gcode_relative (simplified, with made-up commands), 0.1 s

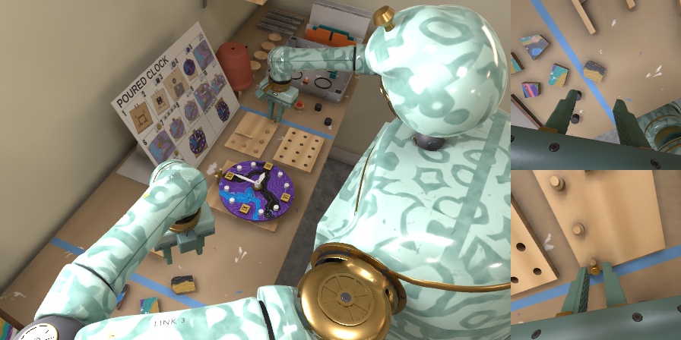R 496 -425 29, 0 -1 -100, 100 4 0, 20. L 364 172 157, 1 0 -100, -56 -83 -1, 50. Base. Camera 79 463 867, 31 -59 -75, -84 -54 9

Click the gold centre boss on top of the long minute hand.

T1 G91 G1 X-0.2 Y-0.9 Z-0.8
